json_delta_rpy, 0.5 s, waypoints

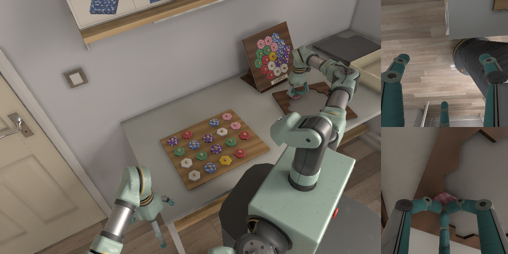R 308 -735 821, 0 0 -100, -73 69 0, 9, tips 0 -14 129, 10 6 127, -10 6 127. L 375 252 959, 0 0 -100, 0 -100 0, 142, tips 0 82 147, 71 -41 147, -71 -41 147. Base. Camera -57 435 1781, 51 -50 -70, -78 -61 -14

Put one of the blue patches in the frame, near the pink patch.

{"right": {"position": {"x": 43.3, "y": 65.3, "z": 39.3}, "rotation": {"roll": 0.1, "pitch": 0.0, "yaw": 5.0}, "grip": 0.18, "thumb": {"thumb_x": 0.0, "thumb_y": -6.3, "thumb_z": 3.9}, "index": {"index_x": 8.0, "index_y": 5.0, "index_z": 6.0}, "middle": {"middle_x": -8.0, "middle_y": 5.0, "middle_z": 6.0}}, "left": {"position": {"x": -0.1, "y": 0.2, "z": -0.1}}, "base": {"forward": -0.1, "left": -0.1, "turn_left": 0.0}}
